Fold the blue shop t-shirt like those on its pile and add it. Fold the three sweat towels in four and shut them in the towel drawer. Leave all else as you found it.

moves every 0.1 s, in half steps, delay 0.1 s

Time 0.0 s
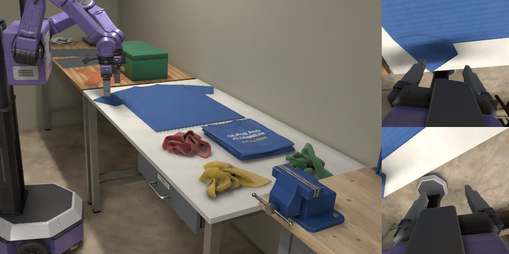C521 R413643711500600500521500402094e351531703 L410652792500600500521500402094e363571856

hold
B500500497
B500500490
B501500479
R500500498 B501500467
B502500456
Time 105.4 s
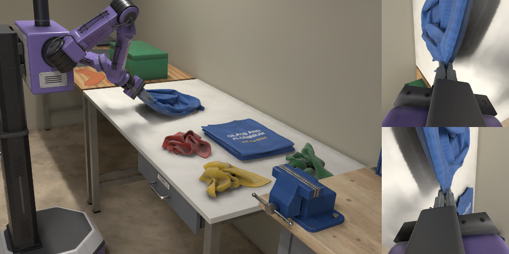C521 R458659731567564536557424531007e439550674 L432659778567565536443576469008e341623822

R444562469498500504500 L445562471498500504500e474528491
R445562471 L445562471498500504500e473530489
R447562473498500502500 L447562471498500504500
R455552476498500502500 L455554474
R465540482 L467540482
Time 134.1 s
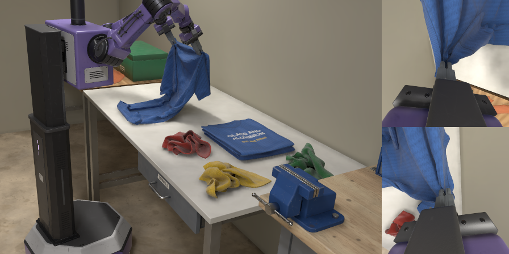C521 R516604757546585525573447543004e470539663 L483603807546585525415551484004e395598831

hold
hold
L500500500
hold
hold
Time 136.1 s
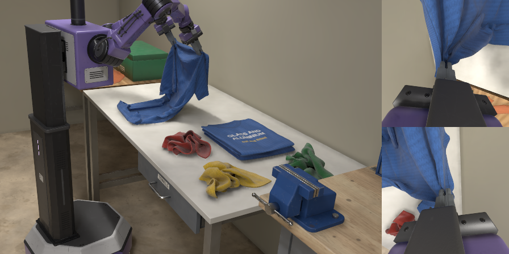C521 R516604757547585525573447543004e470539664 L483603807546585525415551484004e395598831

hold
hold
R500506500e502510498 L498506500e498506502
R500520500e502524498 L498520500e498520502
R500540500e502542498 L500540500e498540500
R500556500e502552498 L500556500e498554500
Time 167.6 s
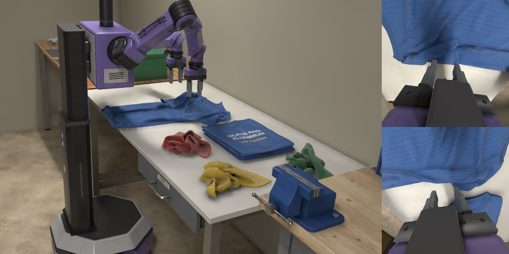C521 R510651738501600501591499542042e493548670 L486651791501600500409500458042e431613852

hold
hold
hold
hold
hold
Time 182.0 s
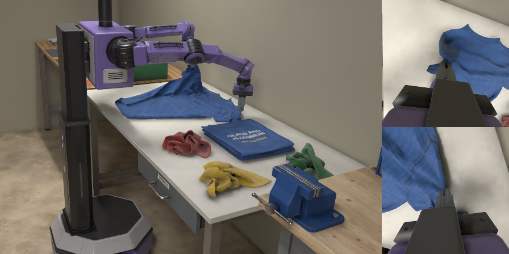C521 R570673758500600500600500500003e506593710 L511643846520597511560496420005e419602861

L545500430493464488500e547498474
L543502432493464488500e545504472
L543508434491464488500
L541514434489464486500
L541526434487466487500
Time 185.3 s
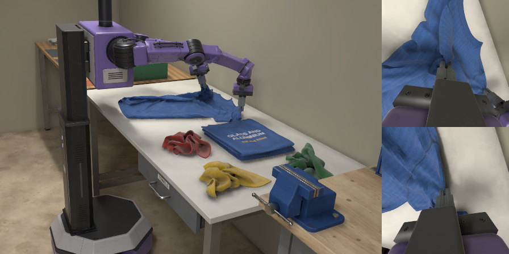C521 R570673758500600500600500500003e506593710 L523662816528596506588477458004e433611850

L454480544511538515500
L456484546511538514500
L456486546509538514500e469492526
L456490548509538514500e469494524
L458490548509538514500e469496522
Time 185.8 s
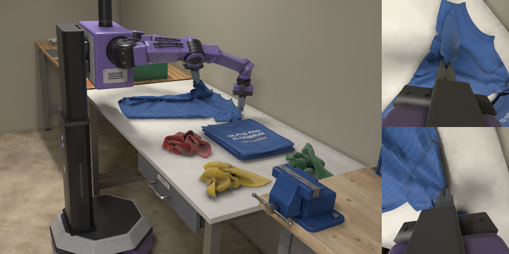C521 R570673758500600500600500500003e506593710 L514659826520598506574489434004e426608856

L460494550509538514500e471496519
L462498550509538512500
L464500550507540512500
L464502550504540510500
L464504550502540508500
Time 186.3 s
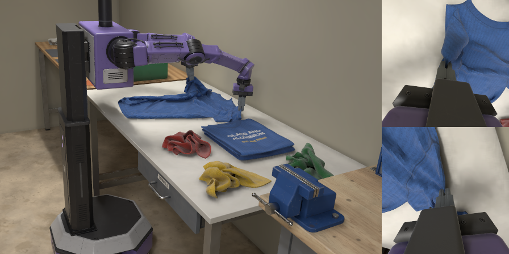C521 R570673758500600500600500500003e506593710 L506658836514599507554498416004e419608860

L464506550500540508500e465506516
L466508550500540508500
L466510552500542508500
L467510554502542508500
L467512554500540508500
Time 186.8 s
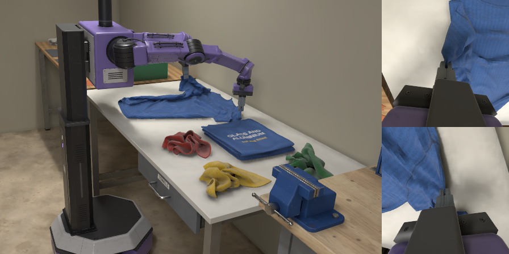C521 R570673758500600500600500500003e506593710 L499660847510599504527501404004e412608863

L467512554500540510500e470504509
L467512556500540510500e472508507
L467514556502540508500
L467514558502540508500
L467516560500540506500
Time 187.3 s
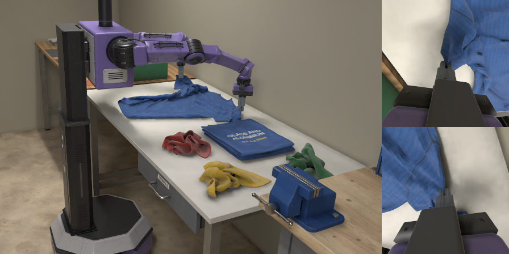C521 R570673758500600500600500500003e506593710 L492662858505600502498502400004e406609865

L469520564500540506500
L471524565498538504500
L475526569498538504500e484512501
L477530571498538504500e486516499
L479532571500538504500
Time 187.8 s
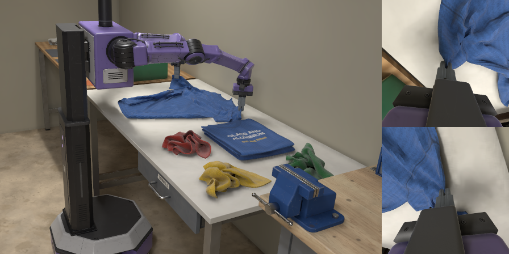C521 R570673758500600500600500500003e506593710 L486667872501600500471500404004e402610866

L483528561500532504500
L486520547500524504500
L491512528500514502500
hold
hold
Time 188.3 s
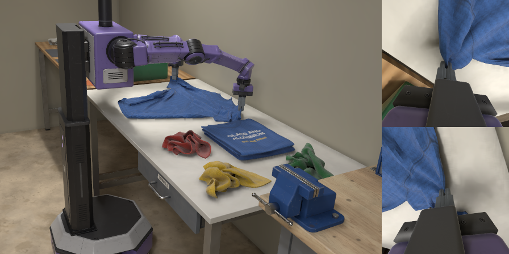C521 R570673758500600500600500500003e506593710 L483672881499600500456499410004e401611866

hold
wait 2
R504500500504500492500 L509500516504500496500
R508500500507500486500 L520504531506500490500
R514502497513500477500 L528512549509500484500
R518504497517502471500 L533522554511502479510
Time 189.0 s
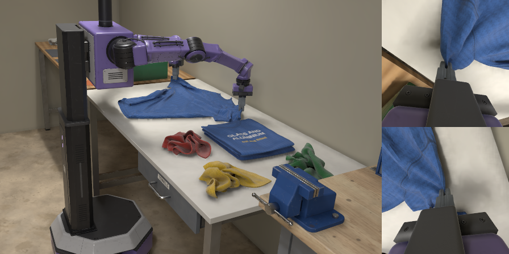C521 R571674758506600503600494500003e507588707 L486672885504600502456503410004e402612865

R520508497518502467500 L531536553513500479504e502520494
R520510497518500465500e504458458 L526544543511500481519e500524492
R512510499518500467500 L517534525507500488500
R506508500517500471500 L509510512
R500506500513500477500 L500468500500500498500
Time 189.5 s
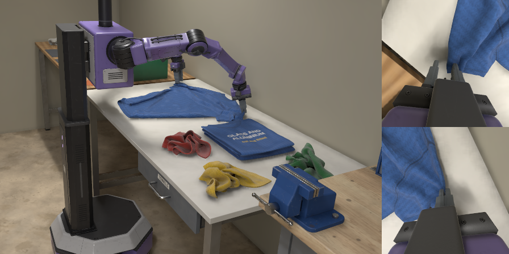C521 R575676758529594515596471497003e508579699 L491679893514599508456514411034e403615864

R500504500509500484500 L494436492498500502500
R500502500507500488500 L489424486496500506500
R500500500506500492500 L487430483496502508496
R500500498504500494500 L483442475496502508500e490484506
R500502500502500496500 L476452465496504508493
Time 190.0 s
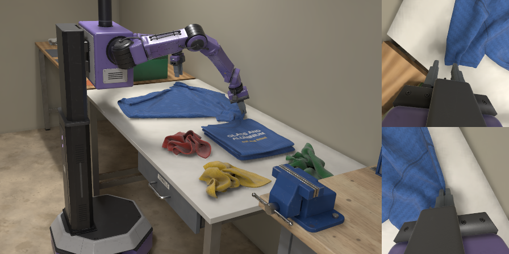C521 R575676758537590521593463495003e507575699 L489666890511599506455511411034e401610866

R500502498502500496500 L470458455494504508500
R500500500502500496500 L463460446494504510500
L459466436494504510497
R500500500502500496500 L454470426494504510494
L448476416494504508500
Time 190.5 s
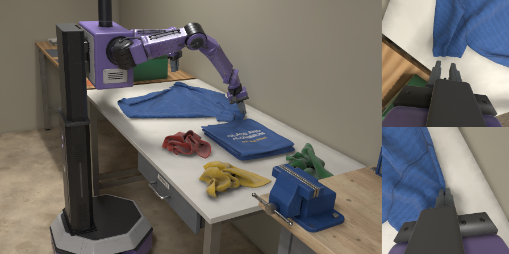C521 R575676758539589522592461495003e507574700 L482659881506600503453506412021e397607868

R500502500502500496500 L444482413494502508500e458486506
R500500500 L448490420496502508500e464492504
L459496436496502506500e476498501
L476500461
L489500481
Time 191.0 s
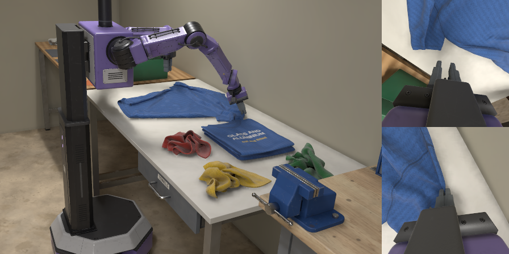C521 R575676758541588523591459494003e506573701 L472656864501600501451501413021e388604869

L498500494498500502500
hold
hold
hold
R502500500 B499500500
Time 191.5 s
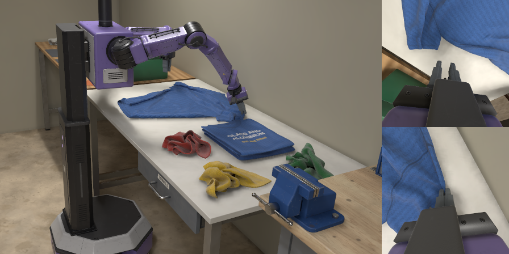C521 R575677758541588522591459494003e506573701 L472656864500600500451500413021e388604869

R506500504 B497500500
R512500505 B494500500
R518498509 B490500500
R525498511 B488500500
R529498513 B486500500
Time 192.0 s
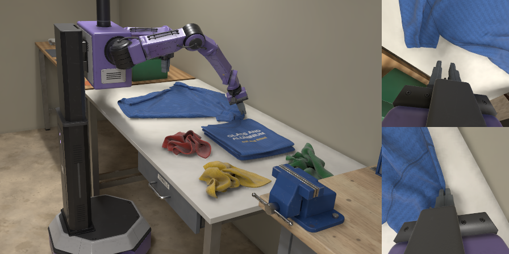C521 R574677758541588522591459494003e504576700 L469656862500600500451500413021e385604867

R531500513 B486500500
R533500514 B486500500
R531498515 B487500500
R525500511 B489500500
R518500507 B492500500
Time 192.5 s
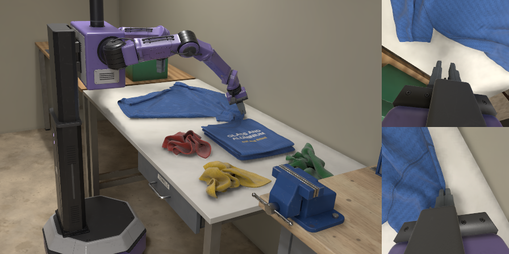C521 R574677758541588522591459494003e499583698 L462656859500600500451500413021e379604864

R512500505 B495500500
R508502504
hold
hold
hold
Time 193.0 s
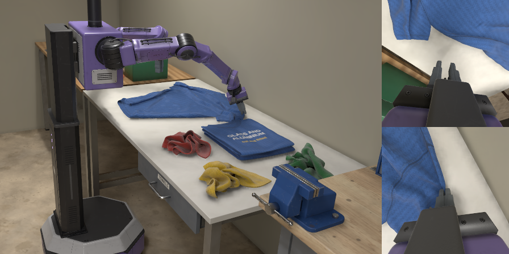C521 R575677758541588522591459494003e497585698 L461656859500600500451500413021e377604864

hold
L495500480500498500500
L492500460500496500503
L485500435500494500500
L482498417500492500500
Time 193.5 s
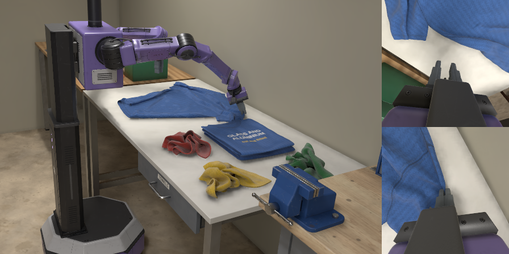C521 R575677758541588522591459494003e498585698 L460656854500600500452500412024e377604864

L479498405500492500500
L479500403500490500504
L479502403498490500500e512506497
L481500403498490500500e518510497
L481500403498492500500
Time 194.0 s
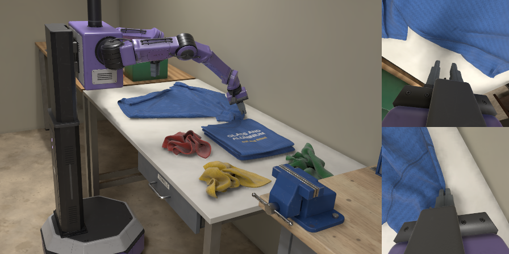C521 R575677758541588522591459494003e498585698 L456656834500600500458500409028e378604864

L481500403500492500505
L481500405500492500500
L481500403500492502500
L481500405498490502500e546512492
L481500403498490502500
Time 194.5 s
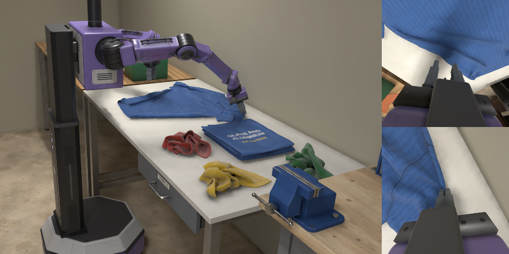C521 R575677758541588522591459494003e498585698 L452656814500600501464500407033e385605863

L483502403498490502500
L483504401498490502503
L485506399498490504500e573514478
L485510399496490504500
L485514399496490506500
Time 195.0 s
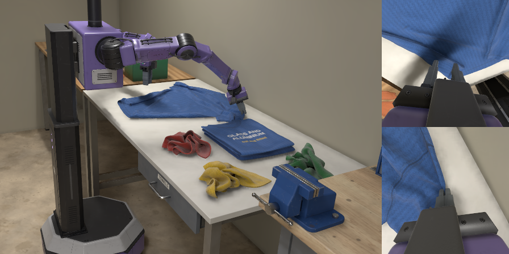C521 R575677758541588522591459494003e498585698 L449657793498600499471499404036e399608859

L485520399496490506500
L485522401498490504500e580520454
L485526403498488504500e576524450
L483528405496490504500e568526449
L484532409496490504500e562526449
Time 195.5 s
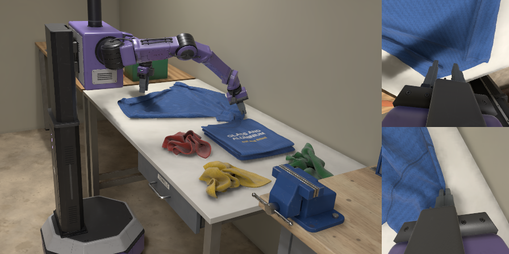C521 R575677758541588522591459494003e498585698 L446662773494600498479497402036e415612850

L484538417496490504500e552530449
L482542425496490504500e542536450
L483544441e528536459
L488538457498496504500e517532469
L491526476498498502500
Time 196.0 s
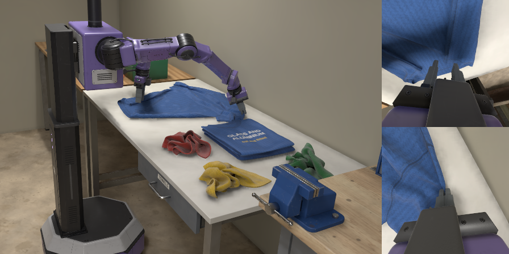C521 R575677758541588522591459494003e498585698 L443670758491600496485494401036e424618841

hold
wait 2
L500500500
hold
L500504500
L500512500
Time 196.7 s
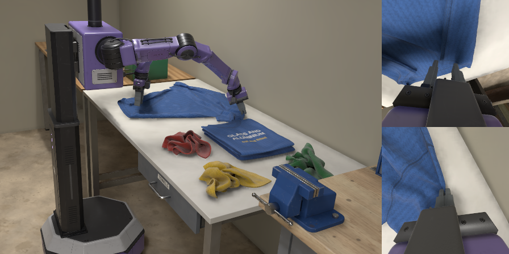C521 R575677758541588522591459494003e498585698 L443672757491599495485494401036e424620840

L500522498
L502530498
L500536498
L502538498e490526494
L500536500e488526495
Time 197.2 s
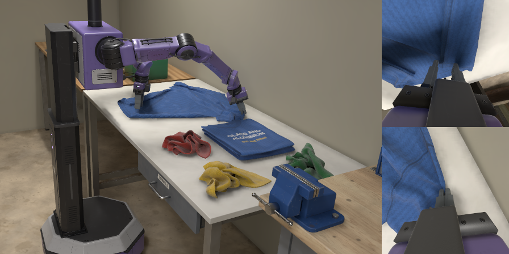C521 R575677758541588522591459494003e498585698 L443677756491599495485494401036e423623839

L500528500e490522496
L500520500
hold
L500504500
hold
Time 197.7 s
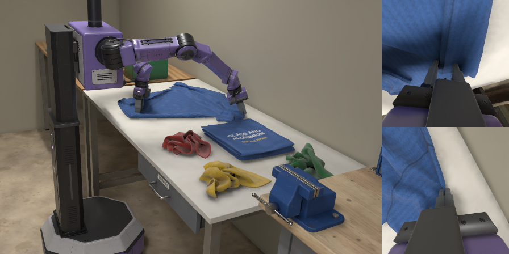C521 R575677758541588522591459494003e498585698 L443682756491599495485494401036e421626839

hold
L500500498500500500495
L500500496500500500490
hold
L498500494500500500496
L498500494
L498500494500500500496
